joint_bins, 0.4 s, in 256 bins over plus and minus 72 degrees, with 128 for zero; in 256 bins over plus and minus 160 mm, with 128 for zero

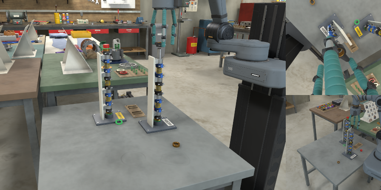R joints 63 -60 8 93 -29 95 -119, 440 -157 394, -1 0 -100, 100 -5 -1, 77. Torso joints 765. Base. Camera 1031 709 529, -47 -82 -34, -87 49 1

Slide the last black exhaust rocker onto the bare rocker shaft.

130 127 129 133 131 121 131 143 128 128 128 128
